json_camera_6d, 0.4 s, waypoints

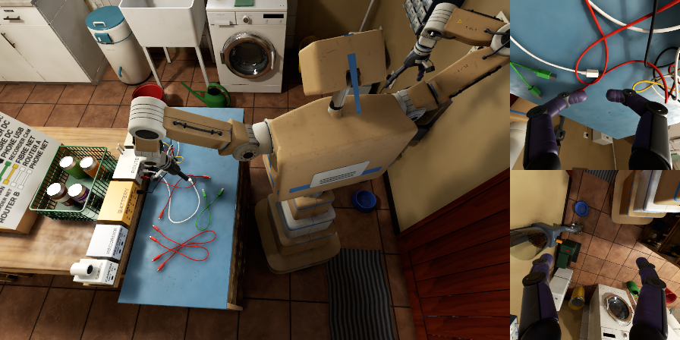R 618 -368 1102, 3 48 88, -97 23 -9, 126, tips 0 -74 146, 0 74 147. L -312 14 1143, 22 29 93, -72 -59 35, 26, tips 0 24 130, 0 -19 131. Base. Camera 1077, -3 -48 -88
{"right": {"position": [0.618, -0.368, 1.102], "rotation": [0.243, 0.848, -0.471, -0.970, 0.227, -0.091], "gripper": 0.126, "thumb": [0.000, -0.074, 0.146], "index": [0.000, 0.074, 0.147]}, "left": {"position": [-0.312, 0.014, 1.143], "rotation": [-0.654, 0.752, -0.083, -0.725, -0.591, 0.354], "gripper": 0.026, "thumb": [0.000, 0.024, 0.130], "index": [0.000, -0.019, 0.131]}, "base": [0.000, 0.000, 0.000]}

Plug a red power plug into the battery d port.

{"right": {"position": [0.619, -0.368, 1.102], "rotation": [0.243, 0.848, -0.470, -0.970, 0.227, -0.092], "gripper": 0.126, "thumb": [0.000, -0.074, 0.146], "index": [0.000, 0.074, 0.147]}, "left": {"position": [-0.280, 0.004, 1.160], "rotation": [-0.932, 0.331, 0.150, -0.224, -0.849, 0.479], "gripper": 0.013, "thumb": [0.000, 0.016, 0.127], "index": [0.000, -0.010, 0.126]}, "base": [0.000, 0.000, -0.001]}
